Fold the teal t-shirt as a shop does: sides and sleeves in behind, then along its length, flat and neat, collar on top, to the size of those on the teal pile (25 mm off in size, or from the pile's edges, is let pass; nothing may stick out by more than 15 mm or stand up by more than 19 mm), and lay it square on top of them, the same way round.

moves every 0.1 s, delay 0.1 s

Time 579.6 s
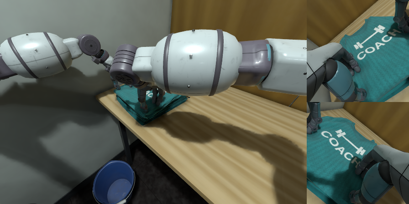C538 R495586360500600500562500578048t521524653i530592655m505592655e583519294 L457588402500600500415500448048t522476654i530408655m506408655e349541315 E531538

R500490500i500499500 L500490500
R500489500 L500488500i500499500m500500499
R501488500499499501500t500501500 L500487500499501501500t500499499i500499500
R501487501497499503500e506494496 L500487501497502503500
R501486501496498505500 L501487501496502504500
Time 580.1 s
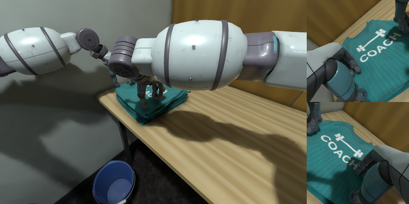C538 R495580360499600499561502579048t521524653i530592655m505592655e585517293 L457582402499600499414498449047t522476653i530408655m506408654e351540317 E531538

R502487502495497506500 L502488501495503506500
R502489503494497507500 L502489501493504507500
R503489505493497509500 L504489503493504507500
R503491507493496510500 L505490504492505507500
R503492509493496509500 L506491504492505507500
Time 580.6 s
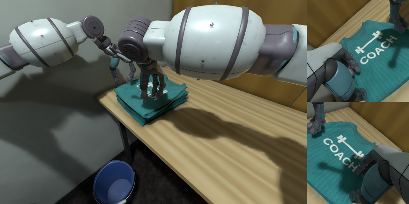C538 R495575361488599489557516581047t521524653i530592655m505592655e589519291 L458577403489599489412485454047t522476653i530408655m506408654e358542325 E531538

R503492510494497509500 L507492505493504507500
R502493510495498508500 L507493506494504507500
R503495509495498507500 L507494505494504506500
R502496509496498506500 L506496504495503505500
R502497508497498505500 L505497503496502504500
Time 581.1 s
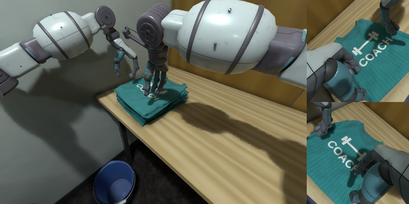C538 R496570366473593476547535581047t521524653i530592655m505592655e592525290 L461572405475594477412469465047t522476653i530408655m506408654e373544337 E531538

R501498504498499503500 L503498502498502503500
hold
L500500499500500500500
R499500500500500500500
L500500500
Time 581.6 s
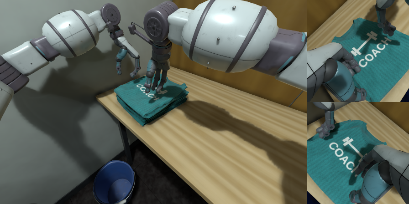C538 R497569367470591473545539581047t521524653i530592655m505592655e592526291 L462571405472593475412465468047t522476653i530408655m506408654e375544339 E531538

hold
hold
R504500503e500496500 L504500503501500499500
R508500506501500499500 L508500505
R512500509502501498500 L512500507502499498500e507499505
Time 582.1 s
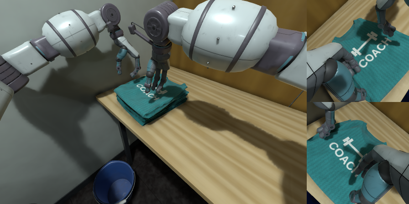C538 R497569368470591473545539581047t521524653i530592655m505592655e592525290 L462571406473593475412465468047t522476653i530408655m506408654e376544340 E531538

R514500511502501497500 L514500509502499498500e506496504
R514500512502501497500 L514500509502499498500e508499505
R515500512503501496500 L515500510503499497500
R517500513504501496500 L517501511503500497500
R517501514503501496500 L518500511504500497500
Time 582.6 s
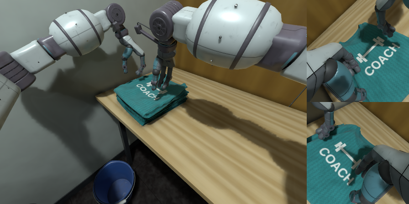C538 R506569375475594478548532581047t521524653i530592655m505592655e593523289 L471571411477595479411471465047t522476653i530408655m506408654e382544343 E531538

R517501515503501496500 L519500512504499496500
R516501514504501496500 L518501512504499496500
R517502514504501495500e502495498 L516502511504499496500
R517502513504501495500e502495498 L517502510504499496500
R516502512504502495500e502497498 L517502510504498496500
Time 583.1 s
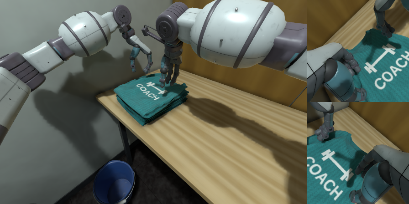C538 R515570383482597484552523582047t521524653i530592655m505592655e594521289 L481572418484598485410479462047t522476653i530408655m506408654e387545346 E531538

R515502512504502495500e500495499 L516502511504498496500
R514503511504501495500 L514503510504499496500
R513503511504501495500 L513504509504499496500
R513504510504502495500 L513504508504499496500
R511505509504501496500 L512504508504499496500e501502500
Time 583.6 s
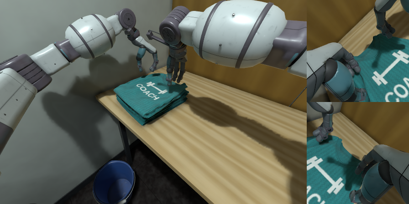C538 R524571389491599491556512582047t521524653i530592655m505592655e594520288 L489573423491599492410488459047t522476653i530408655m506408654e390547347 E531538

R510506507504501496500 L510505507504499496500e499502499
R509507506504501496500 L509506506504499496500e497503498
R508512505504501496500 L508512505504498496500
R507517505503502497500 L506517505503498497500
R504518503502501498500 L504519503502499498500
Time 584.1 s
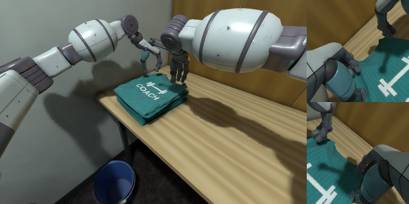C538 R529576393498600499558502581047t521524653i530592655m505592655e594522289 L495578427498600499410497456047t522476653i530408655m506408654e389550347 E531538

R502517502501500498500e499503501 L502517502501500498500
R500514500e499503501 L500514500
R499512499 L500512499
R500512499 L500512500
R501509500 L501509501
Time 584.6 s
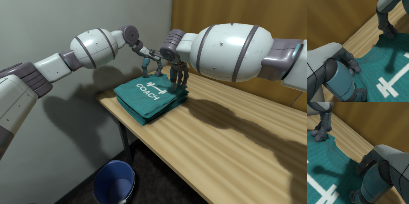C538 R530584394500600500559500581047t521524653i530592655m505592655e594525289 L496586428500600500410500456047t522476653i530408655m506408654e388553346 E531538

R500505500 L500505500
hold
Rm501500500
hold
hold
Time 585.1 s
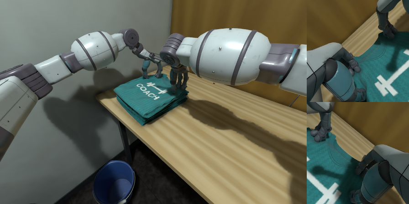C538 R530586394500600500559500581047t521525653i530591655m506592655e594525289 L496588428500600500410500456047t522475653i530408655m506408654e388553346 E531538

Rt500499500i500501499m500499499
R500501500 Lt499501501
R500502500 L500502500
R500503500 L500504500
L500504501
R500502500i500500501m500500501 L500504501
R500503501 L500504500
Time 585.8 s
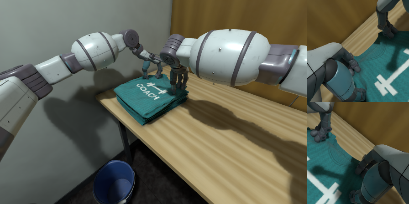C538 R530586394500600500559500581047t521524653i530592654m506591654e594526289 L496589428500600500410500456047t521476654i530408655m506408654e388554346 E531538

hold
R500503500 L500504500
R500504500m499501500 Lm500500501
L500504501t500501499
Li500501500
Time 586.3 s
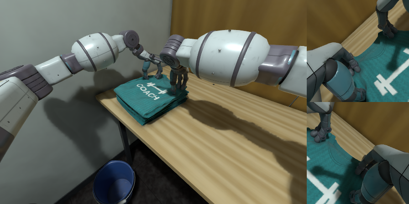C538 R530587394500600500559500581047t521524653i530591655m505592654e594526289 L496589428500600500410500456047t521475653i530408655m506408655e388554346 E531538

R500504501 L500505501500500500500
hold
Lt501501500
R500505500m501501500
L500505500t501500501
Lt500500501m500499500
R500504501 L500505501
hold
Rm500500501
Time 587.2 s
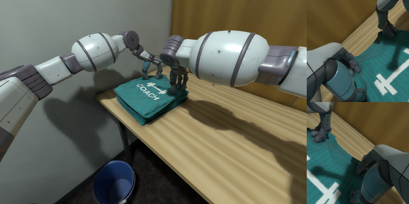C538 R530587394500600500559499581047t521524653i530592655m506592655e594526289 L496589428500600500410500456047t521476653i530409655m506408654e388554346 E531538

Ri501501500
Li500499500
R500502501i500501500 L500503501t501501500
R500498501 L500499501
R500493501499501501500 L500494500
R500488501m499501500 L500489500
R500484500 L500484500i500501500
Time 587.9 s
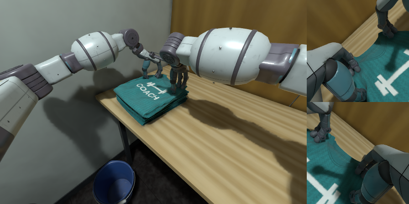C538 R530584394500600500560501580048t521524653i530592655m506592655e594525289 L496587428500600500410500456048t522476653i530408655m506408655e388553346 E531538

R500481498499500501500m500500499e499488499 L499480499499500501500
R499480497i500499500 L497478498t499500500
R498479496498500502500 L495479498498500502500
R497481495498500502500 L493481498498500502500
R497482494498500502500 L493481498498500502500
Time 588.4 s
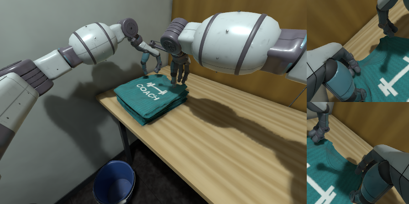C538 R529574392497600497560504580047t521524653i530592655m506592654e594520288 L494576427498600498410497456047t521476653i530409655m506408655e389550347 E531538

R495483491498499503500 L491483497498500503500
R494483489498499503500 L489483496497500503500
R494483488497499503500e502490497 L487483495497500503500
R492483486497499503500e502489496 L484483495498500503500e494488498
R491483484497499503500 L482483495498500503500e493488497
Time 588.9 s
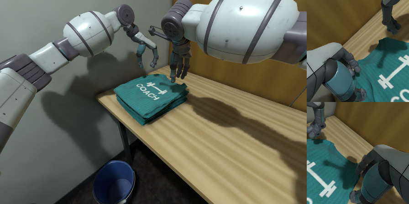C538 R525564386492599493558511581047t521524653i530591655m506592654e596516286 L487566425493599493411490456047t521476653i530409655m506408655e388545347 E531538

R490483482 L481483494497500503500
R490486481498499503500 L480486493497500503500
R489487480497499503500 L478487494497500503500
R488488479497499503500 L477488494498500503500
R488489478497500502500e503493496 L476489494498500503500
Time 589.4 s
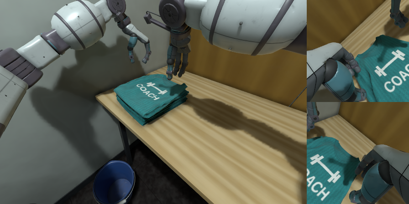C538 R519556375487599489556516581047t521524653i530591655m506592654e598513284 L475559421488599489412484456047t521476653i530409655m506408655e384541344 E531538

R488491476497500503500e503493496 L475491493497500503500
R487491476497499503500 L475493493497500502500e489496494
R488495478 L476495494498500502500
R488494479498499502500 L476493494499500502500
R488497479498499502500 L478498493498500503500
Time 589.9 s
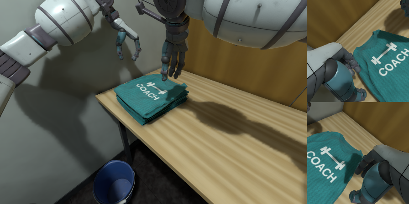C538 R512552362483597485554522581047t521524653i530591655m506592654e600510282 L462554417484598485412479457047t521476653i530409655m506408655e377539340 E531538

R490498480498500502500 L480498494498500502500
R491499483498500502500 L483499496498500501500
R492500486 L484500496499500502500
R494500490499499501500 L489500497
hold
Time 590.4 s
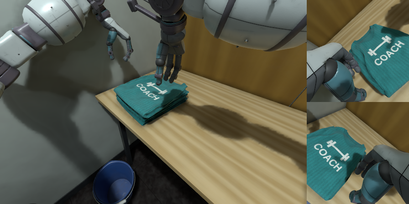C538 R508551354481597483553525581047t521524653i530591655m506592654e601511281 L453554414481597483413475457047t521476653i530409655m506408655e373539337 E531538

R500500500499500500500 L499499501499500500500
L500500501
hold
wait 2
R499502502
hold
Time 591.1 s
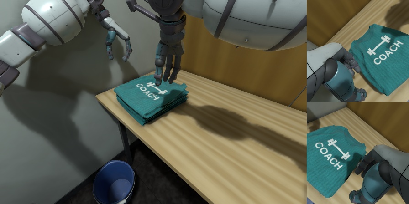C538 R507551353480596483553525581047t521524653i530591655m506592654e601511282 L452553414481597483413475458047t521476653i530409655m506408655e372539338 E531538

R499501502
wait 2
L503503500t500501500i500498500m500499500
L507504498501499499500t500505500i500494500m500495500
L511505495502499498500t500508500i500491500m500492500
L513504493502499498500t500511500i500490500m500490500
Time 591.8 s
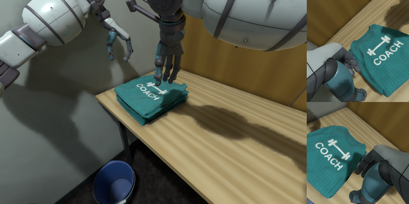C538 R507551353480596482553526581047t521524653i530591655m506592654e601511281 L455555413482597483413476457054t521479653i530405655m506405655e372539336 E531538

L514505492502499498500
R500500500 L515507492502499498500
L516509492502499497500
L516510492502499497500e495502496
L516512491502499497500e495500496
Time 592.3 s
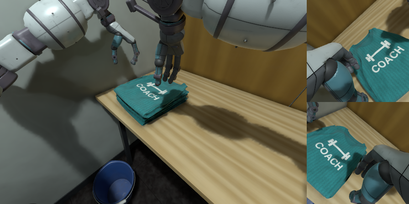C538 R507551353480596482553526581047t521524653i530591655m506592654e601511282 L463558409486598487413482454071t521488653i530396655m506396655e370541335 E531538

L516512491503498497500
L516513492503498497500
L515515492503499497500
L514516493503499496500
L512516493503498496500
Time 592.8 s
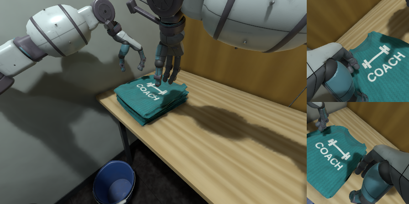C538 R507552354480596482553526581047t521524653i530591655m506592654e601511282 L472566405491599492414488451071t521488653i530396655m506396655e367543333 E531538

L511517494503498497500
L510517494503498497500
L509517495502498497500
L508517496502498497500
L507518497502498497500
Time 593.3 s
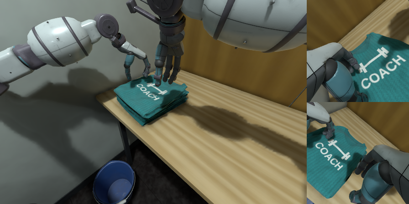C538 R507552354480596482553525581047t521524653i530591655m506592654e601511282 L478575402497600497415496447072t521488653i530396655m506396655e364545330 E531538

L506519498502498497500
L504518499
L501517500501499499500
L500515500
L500513500
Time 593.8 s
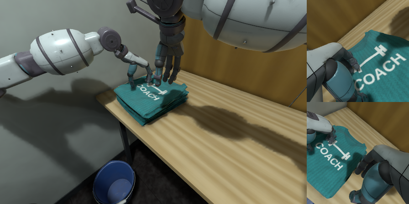C538 R507552354480596482553525581047t521524653i530591655m506592654e601511282 L480584402500600500416499445072t521488653i530396655m506396655e363547329 E531538

L500511500
L500509500
L500505500
hold
hold
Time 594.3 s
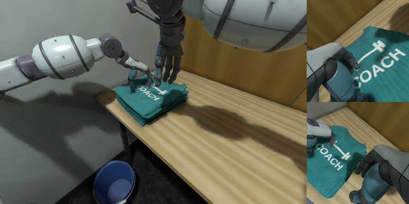C538 R507552354480596482553525581047t521524653i530591655m506592654e601511282 L480590402500600500416500445072t521488653i530396655m506396655e362548328 E531538

hold
L500501500t501500500
L500502500
hold
hold
L500501500
L500502500m500499500
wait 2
